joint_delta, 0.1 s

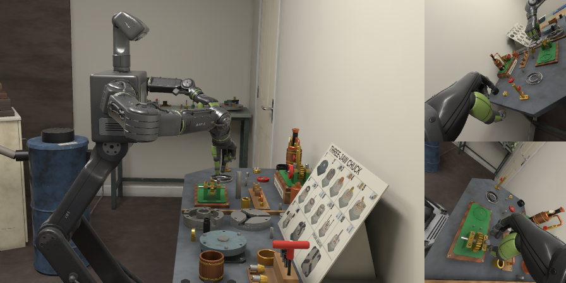R joints 76 71 -82 120 102 -56 -33, 382 -208 123, 0 -2 -100, 26 97 -2, 22, tips 16 28 125, 24 65 125, 6 65 126, -10 40 66, -22 39 60. L joints 96 106 -98 121 133 -42 -55, 365 333 206, 27 -31 -91, -61 68 -41, 35, tips 15 -13 125, 15 -81 126, 6 -43 74, -10 -40 66, -21 -39 60. Torso joints 449. Base. Camera 305 -1729 546, 3 98 -21, 100 -3 3

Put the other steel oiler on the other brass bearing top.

R550496474504516492515503t499498500i500502500m501501500r500500500l501500500 L500500500500500500500499t500500500i500500500m500500500r500500500l500500500 B500500500
